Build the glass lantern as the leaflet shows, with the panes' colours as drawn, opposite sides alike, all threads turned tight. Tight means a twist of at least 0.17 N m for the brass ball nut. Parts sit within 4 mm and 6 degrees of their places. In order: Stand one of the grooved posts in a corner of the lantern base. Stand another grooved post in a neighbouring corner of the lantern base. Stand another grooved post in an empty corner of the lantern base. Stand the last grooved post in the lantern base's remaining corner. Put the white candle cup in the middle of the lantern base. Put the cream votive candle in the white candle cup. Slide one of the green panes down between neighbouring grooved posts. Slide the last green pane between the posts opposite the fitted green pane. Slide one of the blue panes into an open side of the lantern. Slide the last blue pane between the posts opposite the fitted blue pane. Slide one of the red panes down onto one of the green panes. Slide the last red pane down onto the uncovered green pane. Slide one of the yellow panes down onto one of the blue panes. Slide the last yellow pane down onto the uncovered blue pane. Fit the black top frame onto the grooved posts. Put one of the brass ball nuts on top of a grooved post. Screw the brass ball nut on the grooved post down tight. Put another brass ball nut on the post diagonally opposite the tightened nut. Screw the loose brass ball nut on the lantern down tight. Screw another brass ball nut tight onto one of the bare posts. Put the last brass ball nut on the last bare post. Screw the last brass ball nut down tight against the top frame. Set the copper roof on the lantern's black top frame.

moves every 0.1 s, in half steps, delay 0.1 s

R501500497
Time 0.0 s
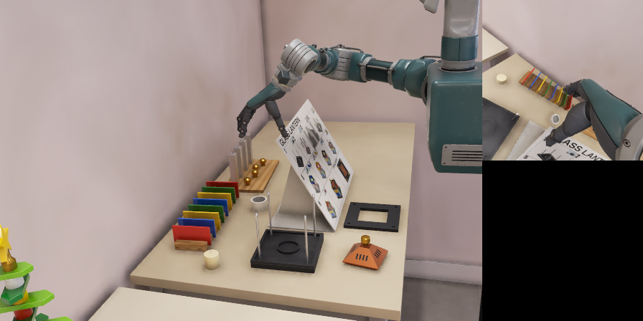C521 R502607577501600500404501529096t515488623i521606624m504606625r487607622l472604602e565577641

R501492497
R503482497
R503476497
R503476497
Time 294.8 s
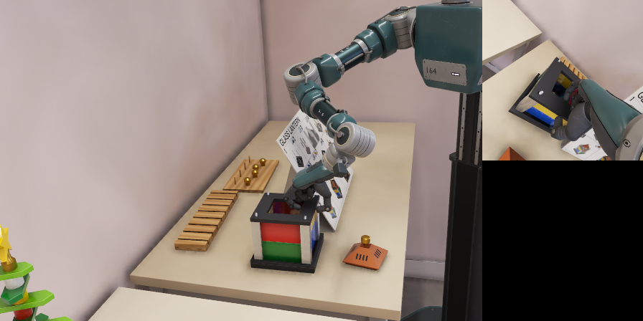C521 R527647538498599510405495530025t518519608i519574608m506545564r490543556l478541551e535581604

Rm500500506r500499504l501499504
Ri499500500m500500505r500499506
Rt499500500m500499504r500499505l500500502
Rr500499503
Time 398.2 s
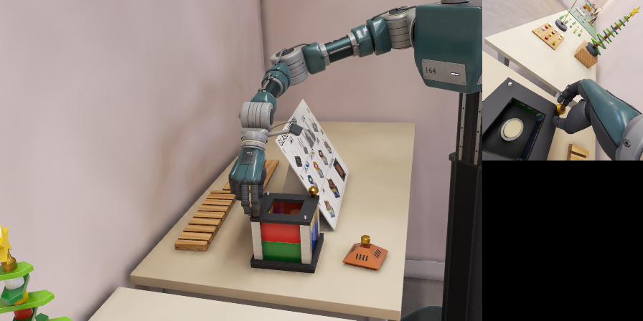C521 R494638532500600501479501402025t515527625i524567625m506567626r490540566l479539559e528575630

R504498497499430502500t500505500i500495500
R504500500499426502500t500505500i500501500m500500499
R504500500500420500500t500506498i499498499m500497498r500500499
R503500499500420500500t501513496i498493498m500492497r500500497l500500498
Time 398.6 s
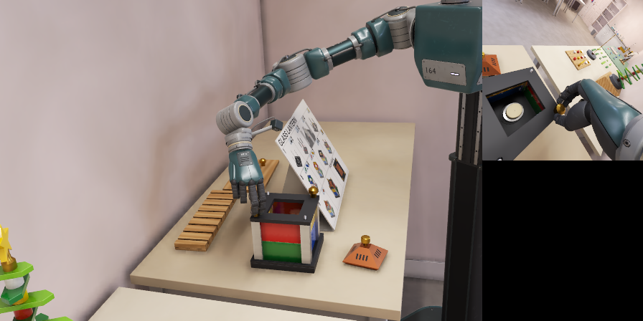C521 R494638532501600500533500406020t516531625i524566625m506566625r490540566l479539560e530578619

R505500498499446502500t501520492i498488496m499488495l501500497
R505498498501478503500r500500497
Rt500522492i499491497m500491497r500500497l501501497
Rm500491497r500500497
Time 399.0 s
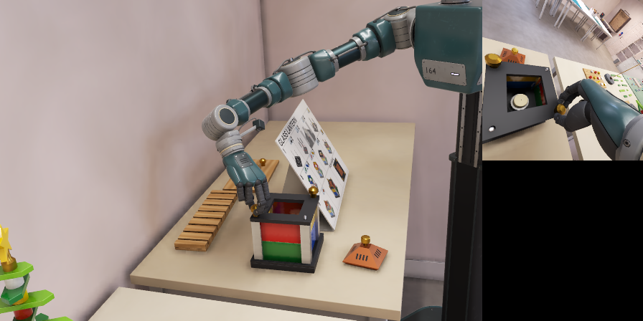C521 R494638531500600500555500416017t516531624i523563625m506563624r491540562l479540556e532577610

R504498500500504500500r500500497l500500498
R504498500500532500500t501521492r500500497l500500498e490500540
R504498500500566500500
R504498502500580500500r499501498l500501498
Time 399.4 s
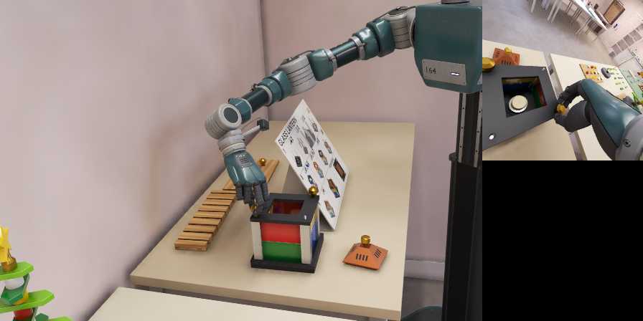C521 R494638531500600501533500406017t515531624i524563625m506563625r491540559l479540553e530577619

R503496499500578500500
R503496499500572500500
R503496499499570502500m500490496r500501499l500501499
R503498499500570500500
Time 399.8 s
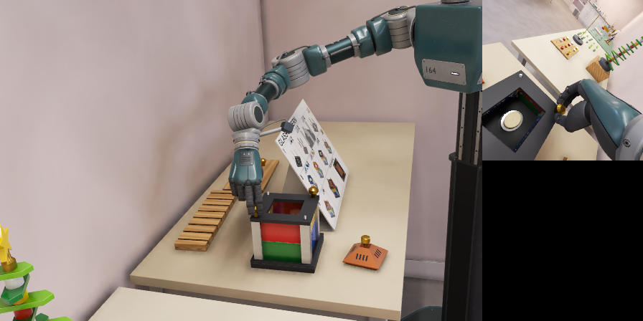C521 R494638531500600501480501402017t515531624i524563625m506564625r490541557l479541552e528575630

R503498499498570499500
R503498499498570499500r500501499l500500499
R503498499500576500500
R503498499501588498500
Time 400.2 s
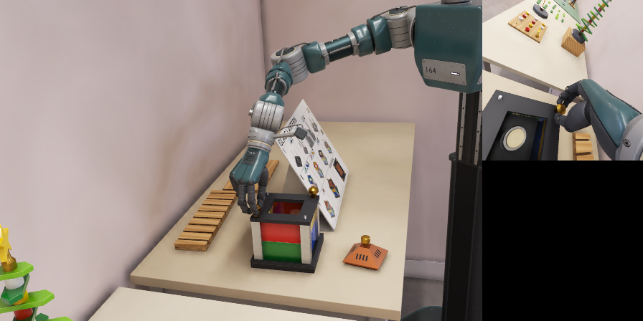C521 R495638531500600500434500425017t515532624i524563625m506564625r490542556l478542551e528574630

R503498499501598498500
R503498499501606498500e511514427
R503498499502612501500
R503498499502614501500
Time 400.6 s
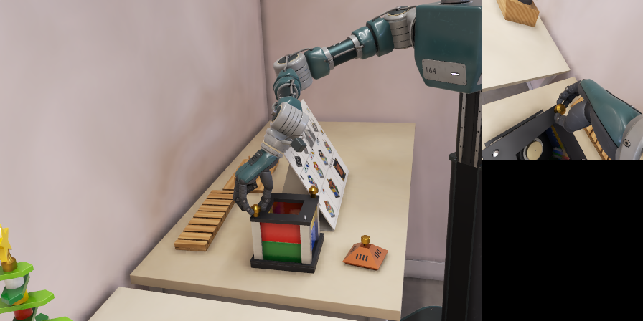C521 R495638531501600499402501481017t515531624i524563625m506564625r490542556l478542551e529577621

R503498499501614498500e536510388
R502498501501614498500
R502498501503598499500t501513496i499495499m500494498r500501500
R504498500503558499500t500503500i500499500m500499500r500501500
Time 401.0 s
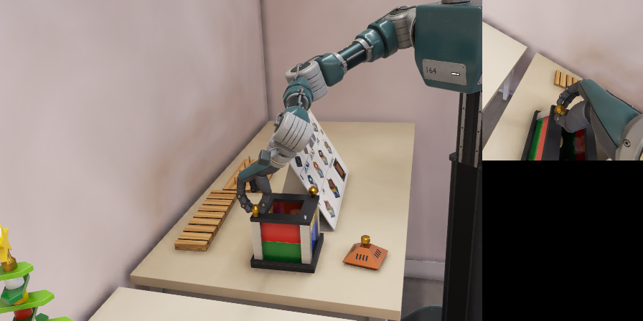C521 R494638531500600500425500566017t515531624i524563625m506564625r490542556l478542551e539579594

R504498502500504500500t500499500i500501500m500501500r500499500
R504498502499446502500i500502500m500501500r500499500
R503498504499406502500t500498500i500502500m500502500e455498594
R503498504500388500500t500498500i500503500m500503500
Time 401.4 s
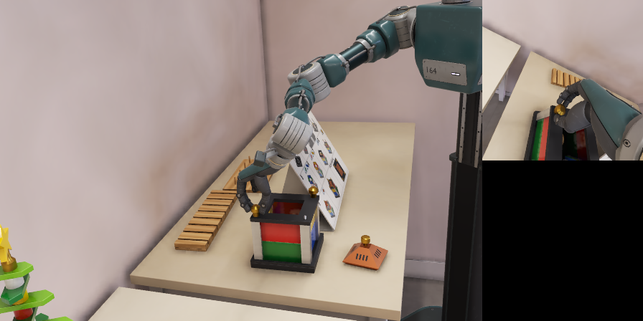C521 R495638531500600500414500551022t515529624i524565625m506565625r490542556l478542551e538580596

R504500502500384500500t500497500e462484607
R503500499500384500500i500501500
R503498499500386500500t500498500m500501500r500499502l500499502
R504498500498394499500i500501500r500499503l500499503e488482575
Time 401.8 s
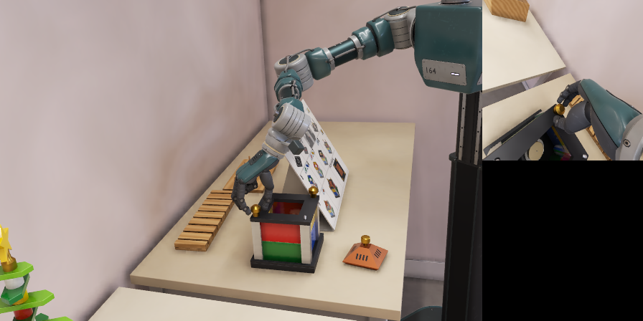C521 R494638532500600501408501461027t515526624i524567625m506568625r490541557l478541551e529576623

R504498500497400501500m500501500r500499507l501498506e488470553
R503496499497412501500i500501500l500500504
R501496498497424501500l500500503
R501496498497430501500i500501500r500500502l500500502
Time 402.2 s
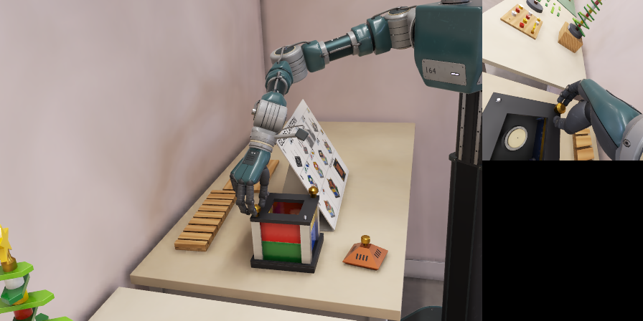C521 R495638532500600501451501413029t515525624i524568625m506569625r490540563l478540557e527572631

R501498498497432501500t500505500i500496500m500495500r500500503l501499503
R501500498498432499500i500496500
R503498499498432499500t500505500m500495500
R503498499500430500500t500504500i499501500m500501500
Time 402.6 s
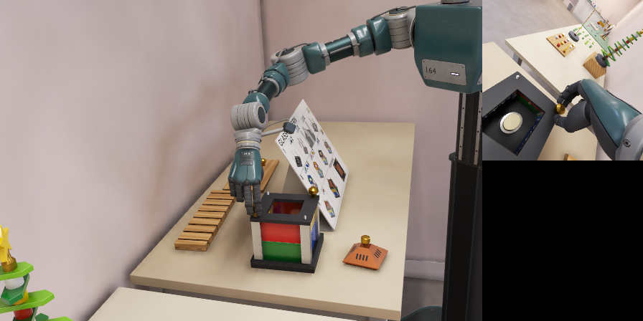C521 R494638531500600500498500400021t515529624i524565625m506565625r490540566l479539560e528575628

R503498499499422502500t500501500i499500500m500499500
R505500498499416502500t501508497i499495499m500495498r500500498l500500499
R505500498499430502500t502517494i499490498m500490496r500500497l500500497
R505498498500464500500t502521492i499489497m499489495l501500497
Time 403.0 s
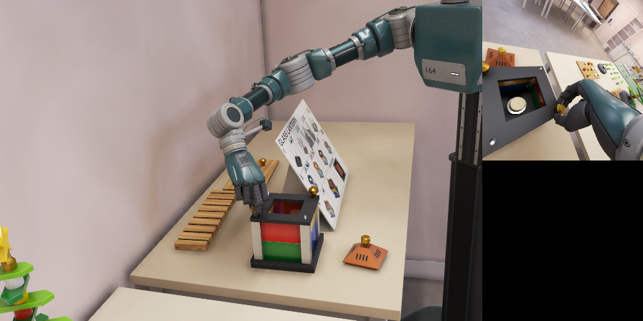C521 R494638531500600500551499414018t516531624i523564625m506563625r490540564l479539558e531577612

R506498501502490501500m499491496r500500497
Rt501522492r500500497l501501498
Rm500491497l500500498
R504498500501516503500t502521493r500500497l500500498
